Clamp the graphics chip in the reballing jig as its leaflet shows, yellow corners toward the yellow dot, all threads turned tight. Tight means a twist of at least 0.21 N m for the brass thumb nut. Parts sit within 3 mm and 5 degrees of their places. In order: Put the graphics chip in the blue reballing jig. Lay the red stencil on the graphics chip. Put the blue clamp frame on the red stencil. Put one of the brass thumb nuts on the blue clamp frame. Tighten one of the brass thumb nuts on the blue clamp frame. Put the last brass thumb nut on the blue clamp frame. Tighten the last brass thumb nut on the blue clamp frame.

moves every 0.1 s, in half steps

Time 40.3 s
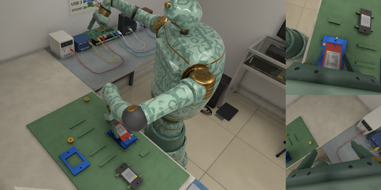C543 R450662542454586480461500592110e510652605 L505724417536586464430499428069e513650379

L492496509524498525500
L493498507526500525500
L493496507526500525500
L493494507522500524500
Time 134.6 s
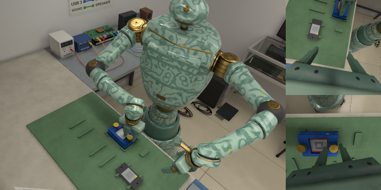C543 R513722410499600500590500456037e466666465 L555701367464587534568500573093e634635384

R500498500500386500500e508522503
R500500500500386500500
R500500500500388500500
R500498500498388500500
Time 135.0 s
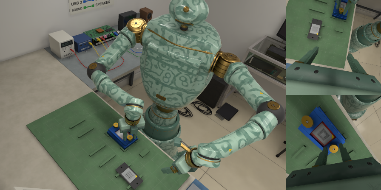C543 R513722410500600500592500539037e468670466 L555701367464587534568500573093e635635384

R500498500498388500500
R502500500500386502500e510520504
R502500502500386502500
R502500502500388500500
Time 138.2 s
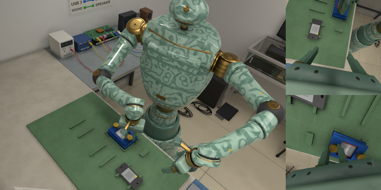C543 R513722410500600500405500531025e473681469 L555701367464587534568500573093e635635384

R498500500500610500500
R498500500500610500500e490486496
R498500500500610500500
R498500500500610500500
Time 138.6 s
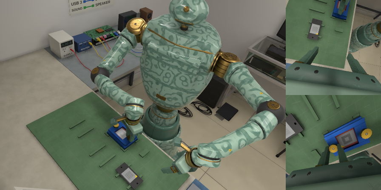C543 R513722410500600499459500591025e471677468 L555701367464587534568500573093e635635384

R498500502500610500500e492486497
R498500502502610500500
R498500502502610500500
R498500502502610500500
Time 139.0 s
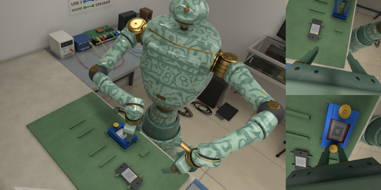C543 R513722410499600499539501592025e469673467 L556701367464587534568500573093e635635384

R498500502502610500500e493486495
R498500502500610500500
R498500502500610500500
R498500502500610500500
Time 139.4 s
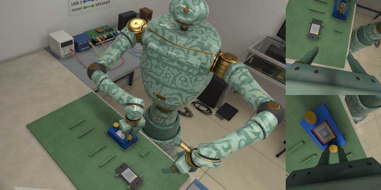C543 R513722409499600499594501533025e467670466 L556701367464587534568500573093e635635384

R498500502500610500500e496486497
R498500502500610500500
R498500502500610500500
R498500502500604500500
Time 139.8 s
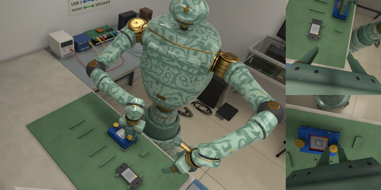C543 R513722409499600499588501453025e466666465 L555701367464587534568500573093e635635384

R498500502500564500500
R498500502500524500500
hold
hold
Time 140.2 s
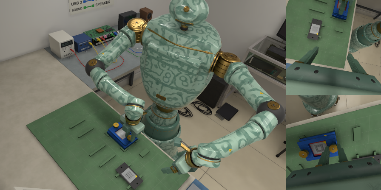C543 R513722409499600499571500430025e466664464 L556701367464587534568500573093e635635384

R498500502500528500500
R498500502500554500500e498498500
R498500502500542500500
hold
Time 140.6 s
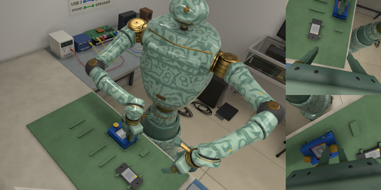C543 R513722409499600499552500415025e466664464 L556701367464587534568500573093e635635384

hold
hold
R500500502500502500515
hold
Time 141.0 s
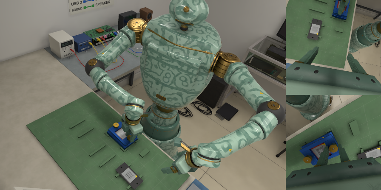C543 R513722409499600499551500414040e466664464 L555701367464587534568500573093e635635384

hold
hold
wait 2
R497474504500498500500
R490452510500494500500
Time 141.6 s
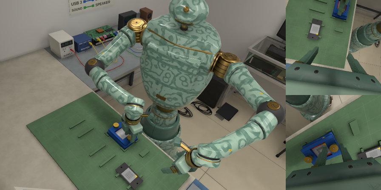C543 R512720410499600500551500414040e465663464 L555701367464587534568500573093e635635384

R470444531500482500500
R450448554500470500500
R440456567502464500500
R437464570502462498500e442486567
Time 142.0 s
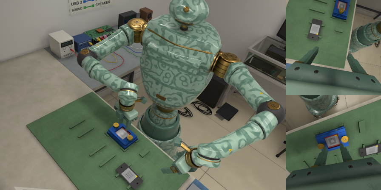C543 R503709420499600499566500425040e454656473 L555701367464587534568500573093e635635384

R437468568502460498500e446492574
R439474569502460500500e452492575
R439480570502462500500e456492580
R437484570502462500500e461496583
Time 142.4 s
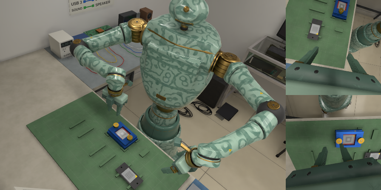C543 R490703434500600499585500448040e443654490 L555701367464587534568500573093e635635384

R440486567502462500500
R445490561502466500500
R457494547502474500500
R470498531502482500500
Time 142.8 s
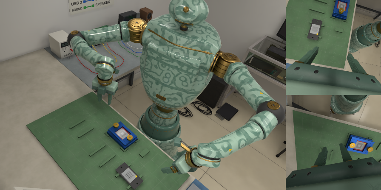C543 R478701447500600499595500470040e437653507 L555700367464587534568500573093e635635384

R485500516502490500500
hold
hold
hold
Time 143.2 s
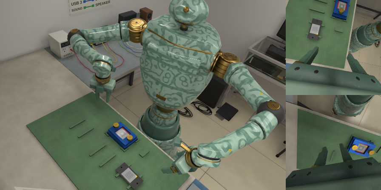C543 R476701449500600500597500474040e437653509 L555701367464587534568500573093e635635384

hold
hold
hold
hold
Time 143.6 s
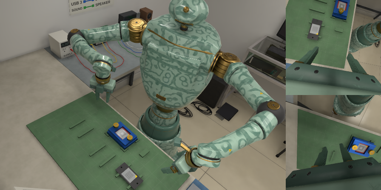C543 R476701449500600500597500474040e437653509 L555701367464587534568500573093e635635384

hold
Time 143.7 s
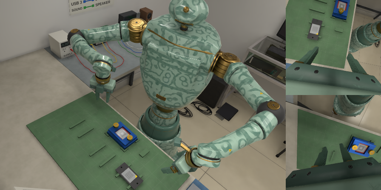C543 R476701449500600500597500474040e437653509 L555701367464587534568500573093e635635384

hold
hold
hold
hold
hold
hold
hold
hold
R500498502
done
